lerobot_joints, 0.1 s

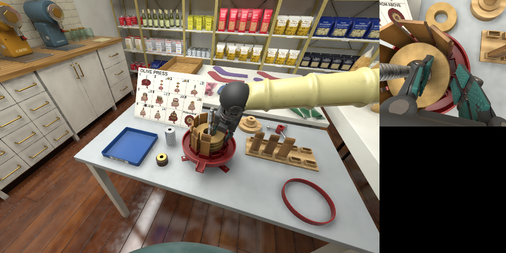R joints 118 37 73 128 -97 -74 -69, 623 -27 930, 41 5 -91, -27 -95 -17, 46. Torso joints 495. Head 11 40. Camera 134 15 1353, 75 14 -64, 19 -98 0
{"j1.pos": 118.2, "j2.pos": 36.6, "j3.pos": 72.7, "j4.pos": 128.4, "j5.pos": -97.3, "j6.pos": -73.6, "j7.pos": -69.2, "grip.pos": 41, "t1.pos": 494.7, "pan.pos": 10.7, "tilt.pos": 40.0}

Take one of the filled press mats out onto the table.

{"j1.pos": 118.2, "j2.pos": 36.6, "j3.pos": 72.6, "j4.pos": 128.4, "j5.pos": -97.3, "j6.pos": -73.6, "j7.pos": -69.3, "grip.pos": 5, "t1.pos": 494.7, "pan.pos": 10.8, "tilt.pos": 39.9}
